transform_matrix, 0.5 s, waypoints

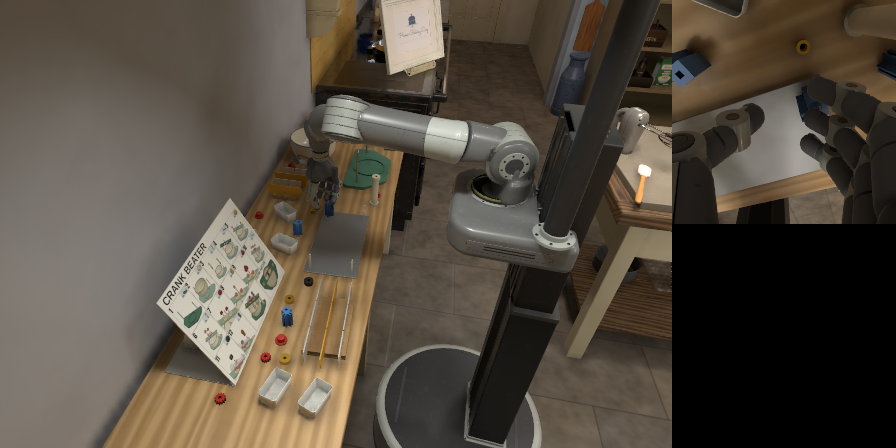R 597 -248 93, -1 -3 -100, -28 -96 3, 36, tips 0 -30 176, 30 29 178, 0 29 178, -30 28 178. Base. Camera 189 1060 1036, 21 -77 -61, -96 -27 1
matrix: 0.960 -0.279 -0.009 0.597 -0.279 -0.960 -0.033 -0.248 0.001 0.034 -0.999 0.093; gripper: 0.036; thumb: 0.000 -0.030 0.176; index: 0.030 0.029 0.178; middle: 0.000 0.029 0.178; ring: -0.030 0.028 0.178
base: 0.000 0.000 0.000

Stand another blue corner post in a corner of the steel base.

matrix: 0.889 0.457 0.008 0.628 0.457 -0.889 -0.010 -0.196 0.003 0.013 -1.000 0.093; index: 0.030 0.029 0.177; middle: 0.000 0.028 0.178; ring: -0.030 0.029 0.177
